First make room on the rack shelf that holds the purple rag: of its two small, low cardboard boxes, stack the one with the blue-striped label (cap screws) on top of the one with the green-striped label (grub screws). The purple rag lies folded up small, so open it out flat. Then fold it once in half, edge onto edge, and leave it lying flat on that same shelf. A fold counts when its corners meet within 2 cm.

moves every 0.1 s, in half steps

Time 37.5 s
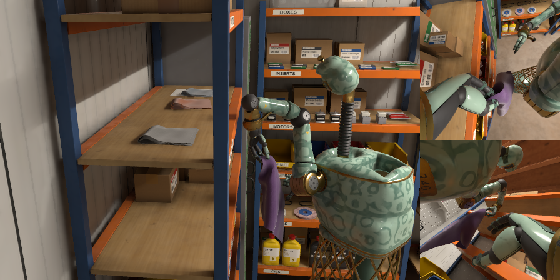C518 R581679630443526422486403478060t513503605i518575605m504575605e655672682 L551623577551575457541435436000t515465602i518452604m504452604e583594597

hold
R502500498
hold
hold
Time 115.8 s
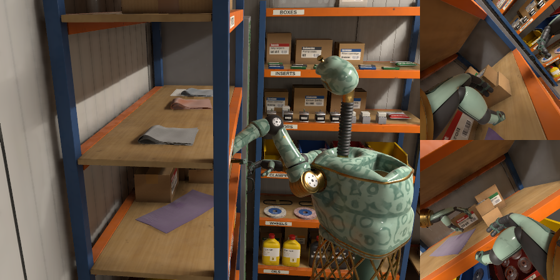C518 R549656622436521426424500565044t512511604i518568605m503568605e629660679 L511649609495594533526533409045t513489604i518432605m503432605e560599596

L600490487498516486500e544482509
L590492487498514486500e538486505
L572494488498510488500e530492505
L542496493498506494500
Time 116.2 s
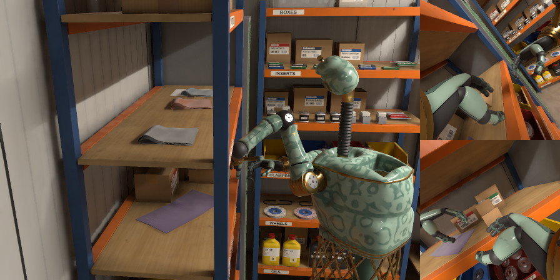C518 R549656623436521426424500565044t512511604i518568605m503568605e629660679 L528648606505595531521530407045t513489604i518432605m503432605e570596597

L516500498
hold
L502500500
hold
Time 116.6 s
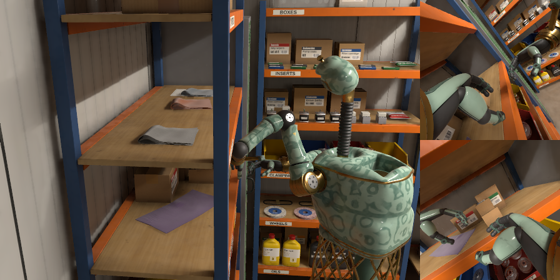C518 R548656623436521426424500565044t512511604i518568605m503568605e629660679 L529648606506595531520529407045t513489604i518432605m503432605e571596597

hold
hold
hold
hold
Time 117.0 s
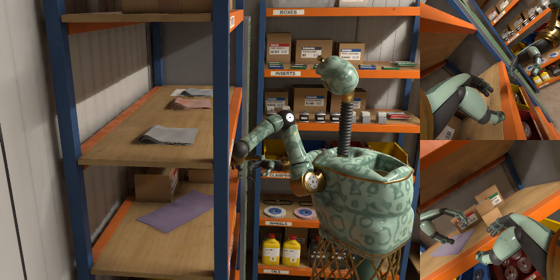C518 R549655623436521426424500565044t512511604i518568605m503568605e629660679 L529648606506595531520529407045t513489604i518432605m503432605e571596597

hold
hold
hold
hold
hold
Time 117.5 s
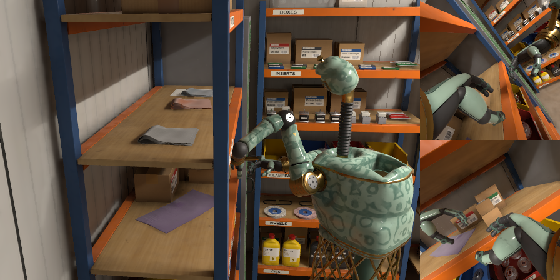C518 R548656623436521426424500565044t512511604i518568605m503568605e629660679 L529648606506595531520529407045t513489604i518432605m503432605e571596597

hold
hold
hold
hold
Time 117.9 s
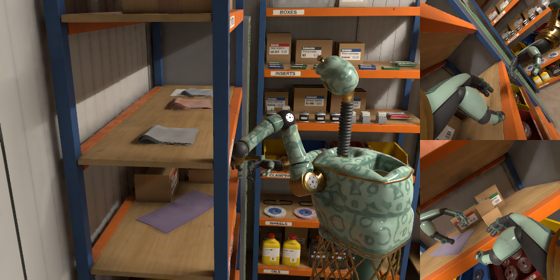C518 R548656623436521426424500565044t512511604i518568605m503568605e629660679 L529648606506595531520529407045t513489604i518432605m503432605e571596597

done
